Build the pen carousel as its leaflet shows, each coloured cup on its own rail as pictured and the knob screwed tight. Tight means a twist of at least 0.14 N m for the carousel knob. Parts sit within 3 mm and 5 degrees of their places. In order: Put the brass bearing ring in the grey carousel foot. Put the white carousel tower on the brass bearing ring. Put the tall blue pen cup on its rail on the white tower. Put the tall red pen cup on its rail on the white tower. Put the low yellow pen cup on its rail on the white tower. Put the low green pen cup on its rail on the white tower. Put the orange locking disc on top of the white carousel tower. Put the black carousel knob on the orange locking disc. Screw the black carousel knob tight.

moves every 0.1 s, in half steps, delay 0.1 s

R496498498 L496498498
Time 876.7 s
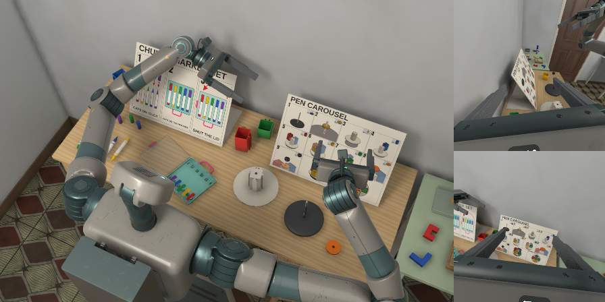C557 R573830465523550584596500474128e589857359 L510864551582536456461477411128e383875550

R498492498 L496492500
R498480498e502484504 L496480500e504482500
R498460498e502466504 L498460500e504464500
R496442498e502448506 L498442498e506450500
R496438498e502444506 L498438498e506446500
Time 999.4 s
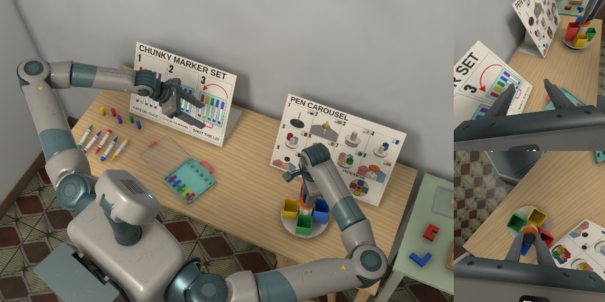C557 R553907464499600500483500599030e577850383 L467892545564576503504500400080e341822537

hold
R502500498500528498500
R502500498500560498500
R502500498500598498500
R502500498500620498500
R502500498500634498500
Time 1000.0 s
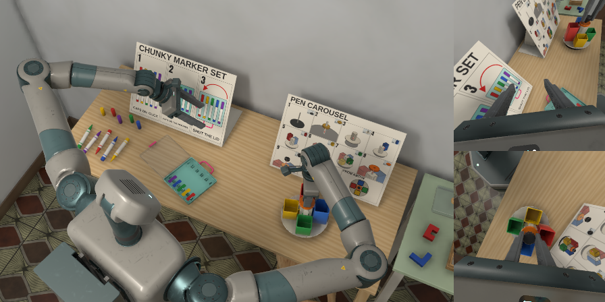C557 R553907465499600500519500598030e577851384 L467892545564576503504500400080e341822537

R504500498500640498500
R504500496500642498500
R502500496500642498500
R502500496500642498500
R502500496500642498500
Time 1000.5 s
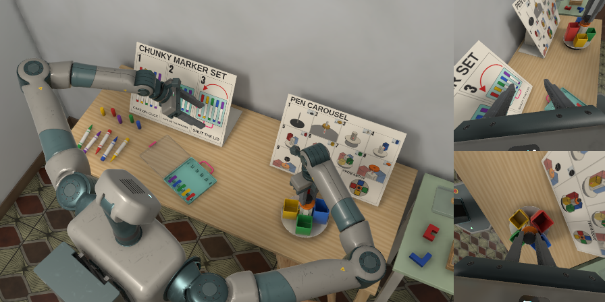C557 R553907465500600501593500536030e577853384 L467892545564576503504500400080e341822537

R502500496500642498500
R502500496500640498500
R500500494498640498500e498506506
R500500496498640498500
R500500496498642498500
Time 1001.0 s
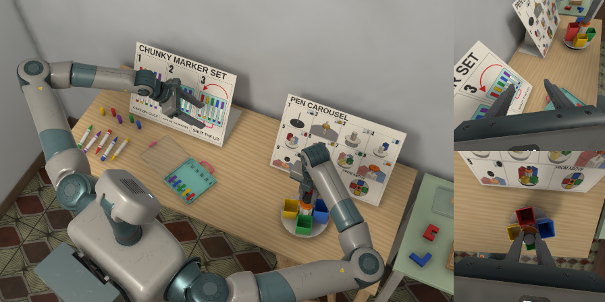C557 R553907465500600500579500439030e576856384 L467892545564576503504500400080e340822537

R500500496498642498500
R500500496498642500500
R498500496498640500500
R498500496498640500500
R498500496498638500500
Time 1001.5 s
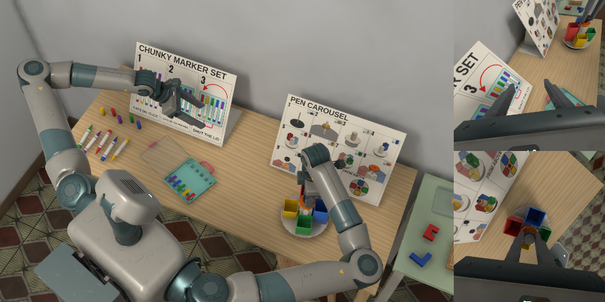C557 R553907464500600500488500401030e575858385 L467892545564576503504500400080e341822537

R498500498498624500500e502486504
R498500498498602500500e508460501
R498500498500566500500
R498500498500534500500e506472498
hold
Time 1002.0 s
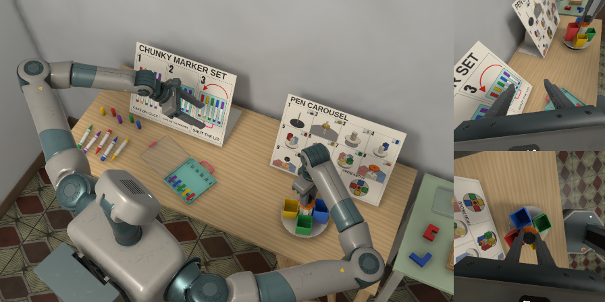C557 R553907464500600500424500436030e576855384 L467892545564576503504500400080e341822537

hold
hold
hold
R500500498498472502514
R500500498498442502509
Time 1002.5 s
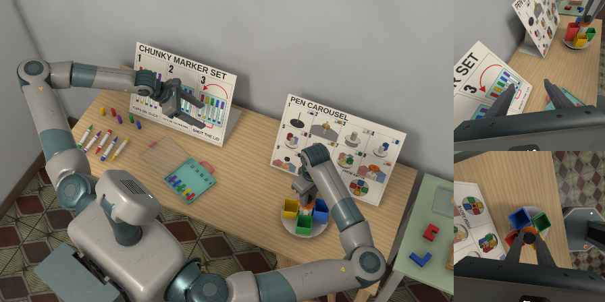C557 R553907464500600500422500438030e577853384 L467892545564576503504500400080e341822537

R500500498498408500500
R500498498500386500500
R498496498500374500500
R500496498500368500500
R500498498500366500500
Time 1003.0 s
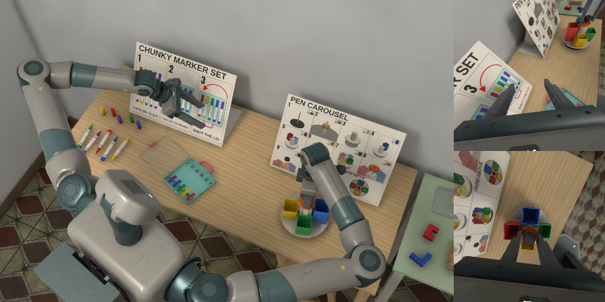C557 R553907464501600499482499402039e577852385 L467892545564576503504500400080e340822537

R500498498500366502500
R500498498500366502500
R500498498500366502500
R500498498500366500500
R498498498500366500500
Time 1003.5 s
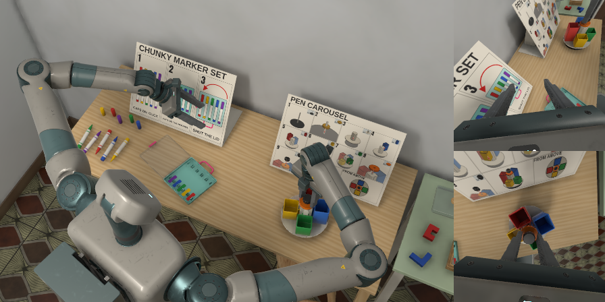C557 R553907464501600499572499430039e577851384 L467892545564576503504500400080e340822537

R498498498500368500500
R500498498500368502500e502486498
R500500498500366502500
R500498498500366502500
R498500498500366500500
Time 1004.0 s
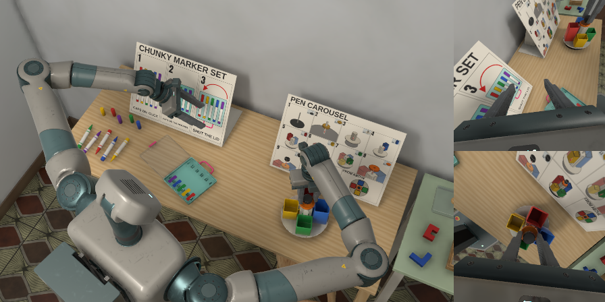C557 R553907465501600500598499520039e577848384 L467892545564576503504500400080e340822537

R498498498500366500500
R500498498500366500500
R500498498500366502500
R500498498500366502500
R498498498500366502500
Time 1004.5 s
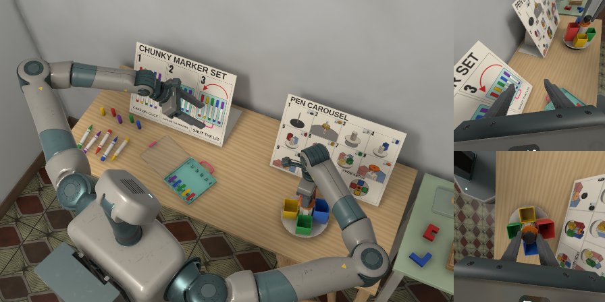C557 R553907465500600500538500592039e578847383 L467892545564576503504500400080e340822537

R498498498500368500500
R500498498500368500500
R500498496500366500500
R500498496500366500500e500490504
R500500496500366500500
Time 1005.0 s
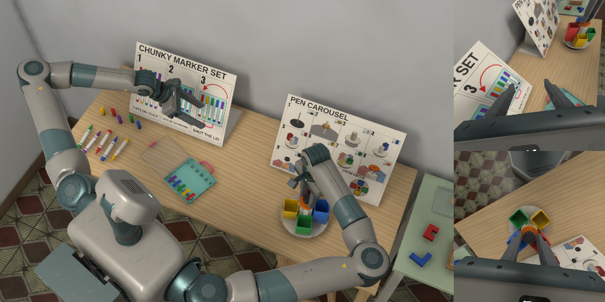C557 R553907465499600500445500584039e578846383 L467892545564576503504500400080e340822537

R500498498500370500500
R498498498500382500500
R498498498500402500500
R498498498500436500500
hold
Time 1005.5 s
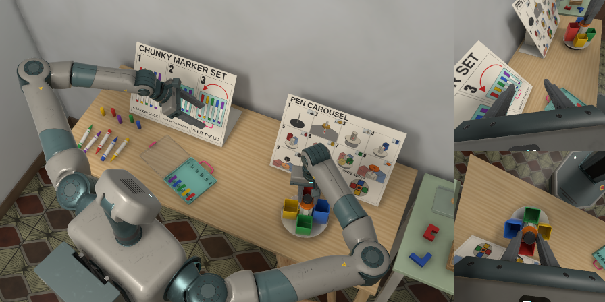C557 R553907464500600500401500514039e578845383 L467892545564576503504500400080e341822537

R500498498
R500500498500498500461
hold
hold
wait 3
R500498498500528500500
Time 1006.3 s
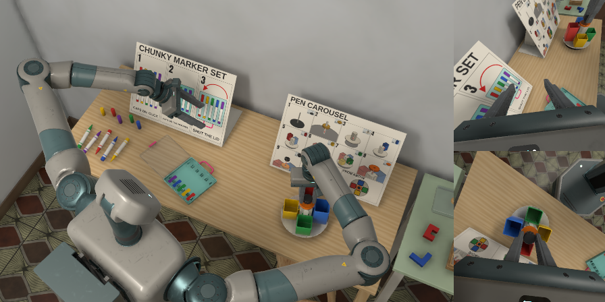C557 R553907464499600499400499505031e578845383 L467892545564576503504500400080e341822537

R500498498500558500500
R500500498500592500500
R500500498500612500500
R500500498500626500500e500502500
R500500498500632500500
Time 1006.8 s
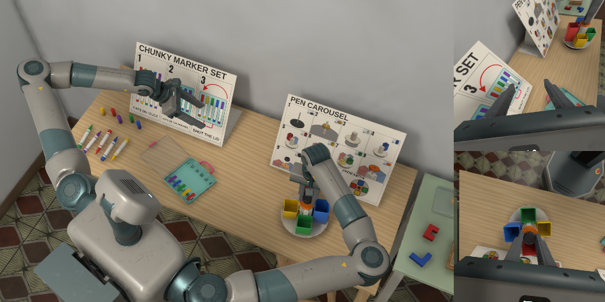C557 R553907465499600500412500547031e578846383 L467892545564576503504500400080e341822537

R500500498500634498500
R500500498500634498500
R500500498500634498500
R500500498500634498500
R500500498500634498500
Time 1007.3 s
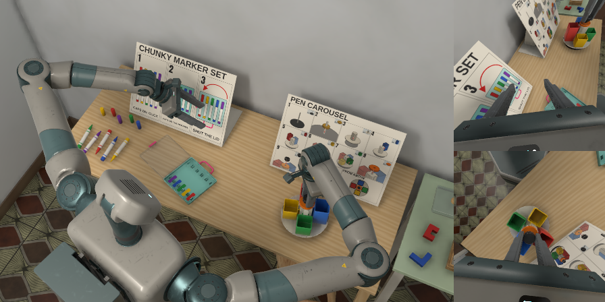C557 R553907465500600500488500599031e578846383 L467892545564576503504500400080e341822537

R502498498500634500500
R502500498500634500500
R502500498500634500500e500502500
R502500498500634498500
R500500498500634498500
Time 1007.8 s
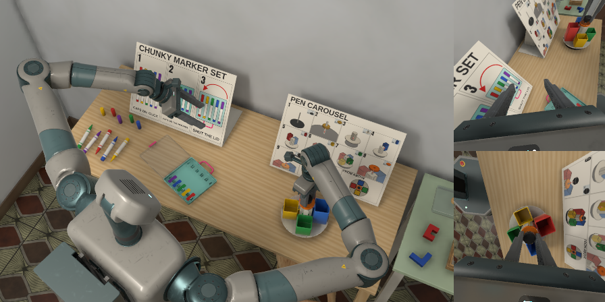C557 R553907465500600500576500565031e577848383 L467892545564576503504500400080e341822537

R500500498500634498500
R500500496500634498500
R500500496500634498500
R500500496500634498500
R500500496500634498500
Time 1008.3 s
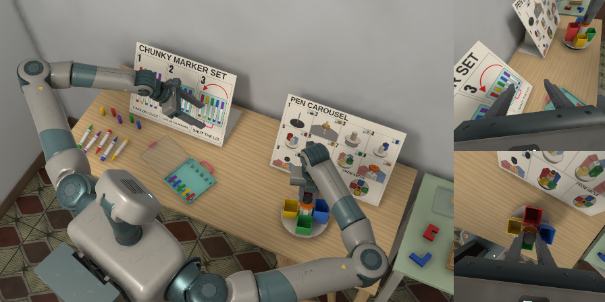C557 R553907465500600500597500474031e577849384 L467892545564576503504500400080e341822537

R500500496500632498500
R500500496500632498500
R500500496500634498500e498506506
R500500496500634498500
R500500496498634498500
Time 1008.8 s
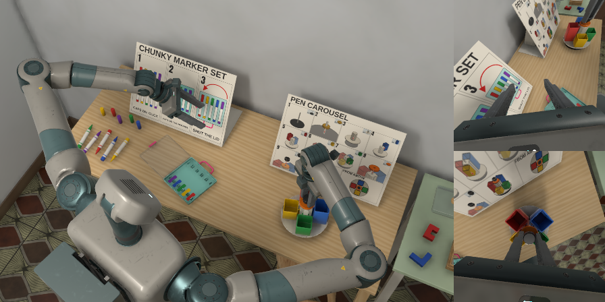C557 R553907465500600500533500406031e577852384 L467892545564576503504500400080e340822537

R500500496498634500500
R500498498500632500500
R500498498500618500500
R500500498500598500500
R500498498500562500500
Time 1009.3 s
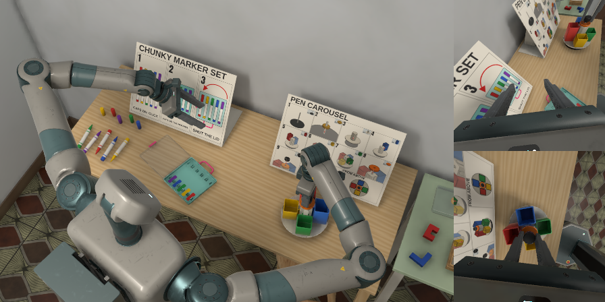C557 R553907465500600499442500418031e576854384 L467892545564576503504500400080e341822537

R500498498500532500500
hold
hold
hold
R500498498500472500514
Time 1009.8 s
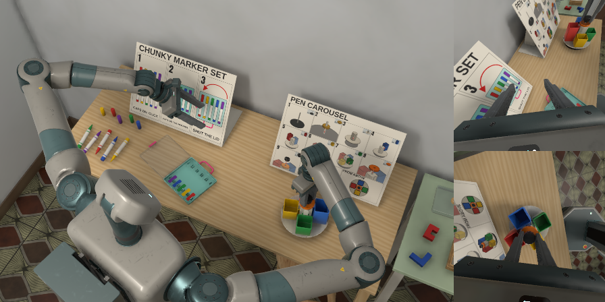C557 R553907464500600499422499437031e576855384 L467892545564576503504500400080e341822537

R500498498500444500508
R500498496500408500500
R500500496500386500500
R500498496500374500500e502484502
R500498498500368500500
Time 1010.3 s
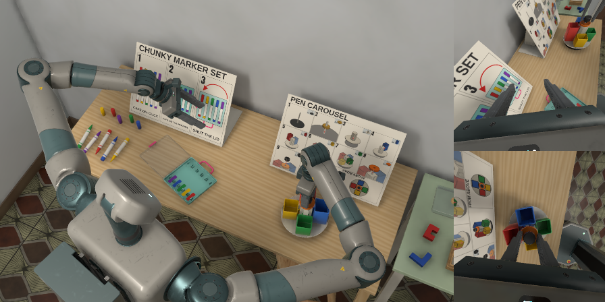C557 R553907464500600499456499410039e576854384 L467892545564576503504500400080e341822537

R500498498500368500500
R498498498500366500500
R498500498500366500500
R500498498500366500500
R500498498500368500500
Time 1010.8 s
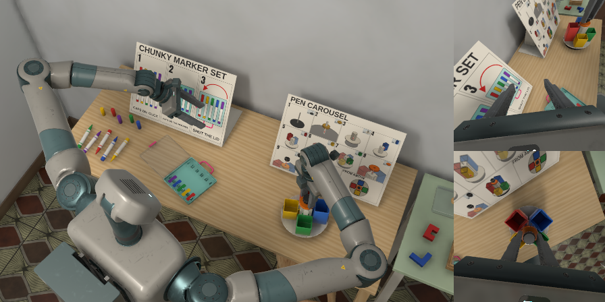C557 R553907465501600499549499413039e577851384 L467892545564576503504500400080e341822537

R500498498500368500500
R500500498500366500500
R500500498500366500500
R500498498500366500500
R498498498500368500500
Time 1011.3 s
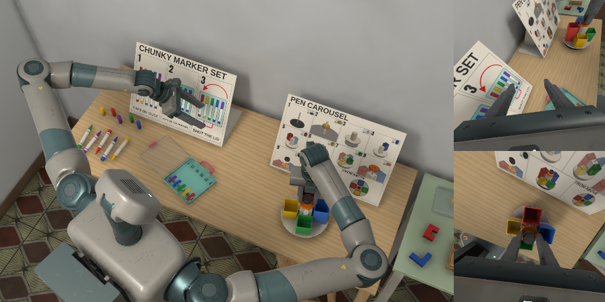C557 R553908465501600500600499491039e577850383 L467892545564576503504500400080e341822537

R498498498500368502500
R500498498498366502500e502486500
R500498498498366500500
R500498498500366500500
R498498498500366500500
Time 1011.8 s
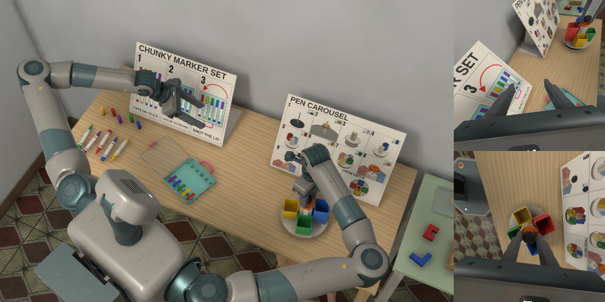C557 R553908465500600500564500577039e578847383 L467892545564576503504500400080e341822537

R498498496500366500500
R498498496500366500500
R500498498500368502500
R500498498500368502500
R500498498500368500500
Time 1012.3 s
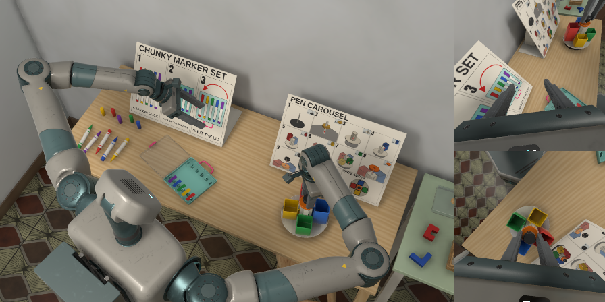C557 R553907464500600500472500596039e578846383 L467892545564576503504500400080e340822537

R498498498500366500500
R498498498500368500500
R500498498500382500500
R500500498500402500500
R500500498500438500500
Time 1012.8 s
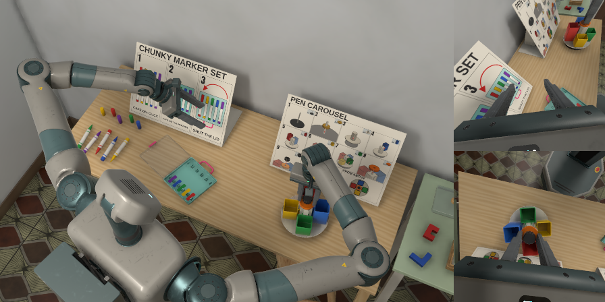C557 R553907465499600500406499533039e578846383 L467892545564576503504500400080e340822537

R498498498500468500500
hold
R500498496500498500461
hold
hold
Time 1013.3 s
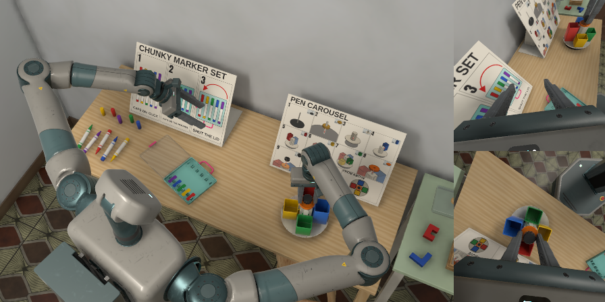C557 R553907465499600499400499506033e578845383 L467892545564576503504500400080e340822537

hold
hold
hold
R500498498500528498500e500494504
R500498498500558498500
R500498498500592498500
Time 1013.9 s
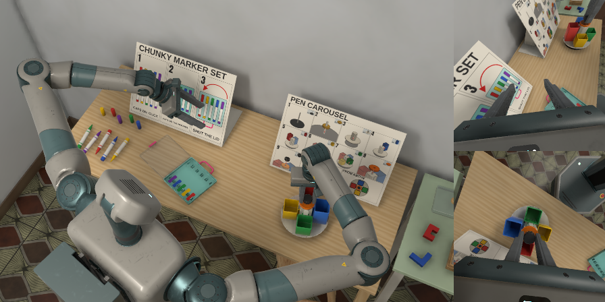C557 R553907465499600499401499513030e578845383 L467892545564576503504500400080e340822537

R500498498500612500500
R500498498500626500500
R500500498500632498500
R500498498500634498500
R500498498500634498500
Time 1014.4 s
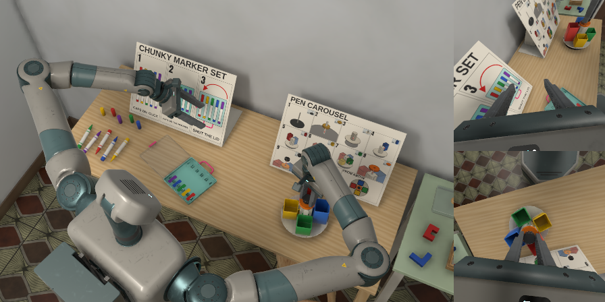C557 R553908465499600500444500583030e578846383 L467892545564576503504500400080e340822537

R500498498500632498500
R500498498500632498500e500500502
R500498498500634498500
R500498498500634498500
R500498498500634498500
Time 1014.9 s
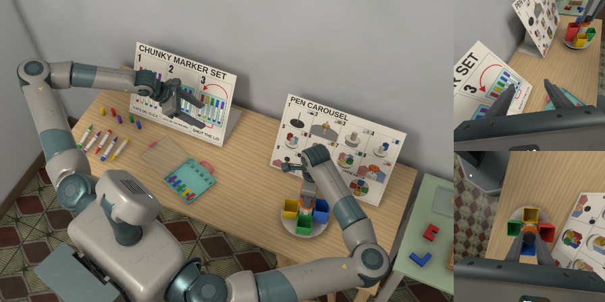C557 R553908465500600501537499593030e578847383 L467892545564576503504500400080e341822537

R500498498500634500500
R500498498500634500500
R500498498500634500500
R500498498500634500500
R500498498500634500500
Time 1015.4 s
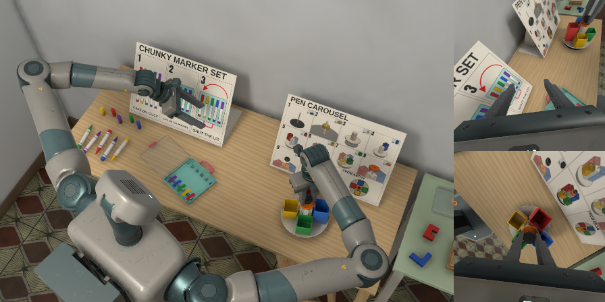C557 R553908465501600500598499522030e577849383 L467892545564576503504500400080e340822537

R500498498500634500500
R500498498500634500500e498504506
R500498498500634500500
R500500498500634498500
R500498496500634498500
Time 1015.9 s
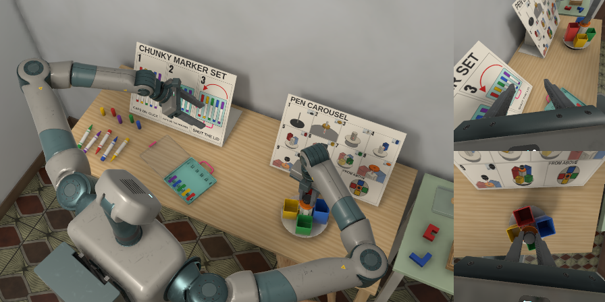C557 R553908465501600500573499431030e577850384 L467892545564576503504500400080e340822537

R500498496500634500500
R500498496500632500500
R500498496500632498500
R500498498500634498500
R500498498500632498500e498508506
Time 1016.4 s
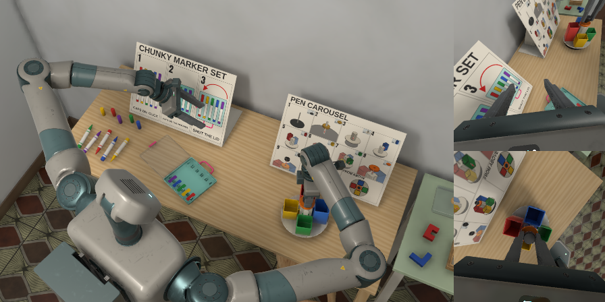C557 R553908465500600499485499401030e577853384 L467892545564576503504500400080e341822537

R500498498500618500500
R500498496500598500500
R500498496500562500500
R500498496500532498500
hold
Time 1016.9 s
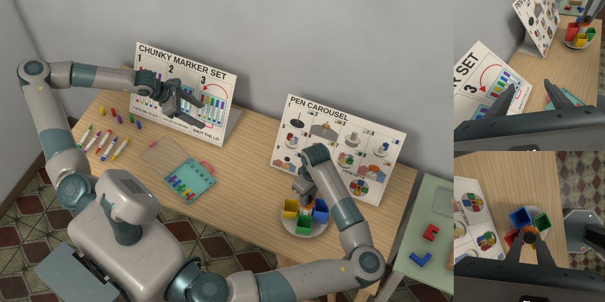C557 R553908465500600499423499436030e576854384 L467892545564576503504500400080e340822537

hold
hold
hold
R500498496500472500514
R500498496500442500509
R500498498500408500500
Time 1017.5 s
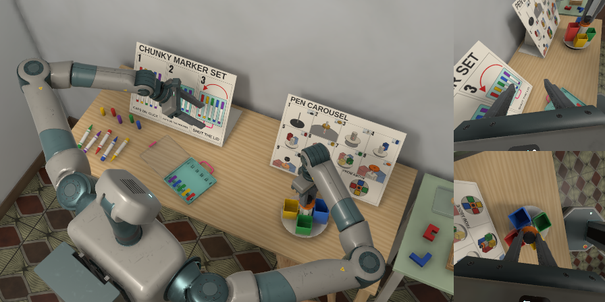C557 R553908464500600499423499436044e576854384 L467892545564576503504500400080e340822537

R500500498500386500500
R500500498500374500500
R500500498500368500500
R500498498500366500500
R500498498500366500500e502484502
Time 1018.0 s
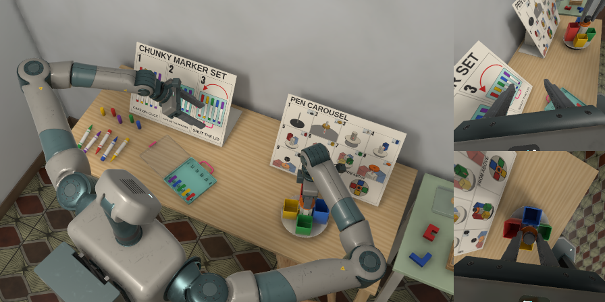C557 R553908464500600499492499400039e577853384 L467892545564576503504500400080e341822537

R500498498500366500500
R500498498500366500500
R498498498500366500500
R498498498500366500500
R500498498500366500500
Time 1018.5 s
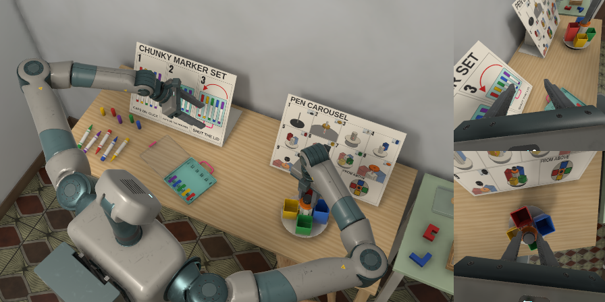C557 R553908464501600499578499438039e577850384 L467892545564576503504500400080e340822537

R500498498500368502500
R500498498500368502500
R500498498500366502500
R500498498500366500500
R500498498500366500500
